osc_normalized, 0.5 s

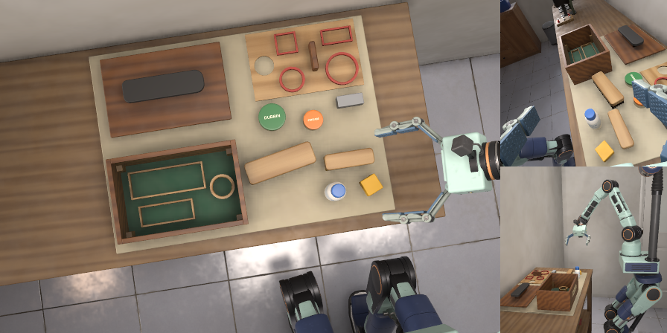R 410 -19 238, 10 84 -53, 99 -15 -6, 138. Base. Camera 389 236 1406, 7 -3 -100, -22 -98 1

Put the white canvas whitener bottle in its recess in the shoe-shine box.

[0.001, -0.002, -0.290, 0.000, 0.000, 0.000, -1.00, 0.000, 0.000, 0.000]
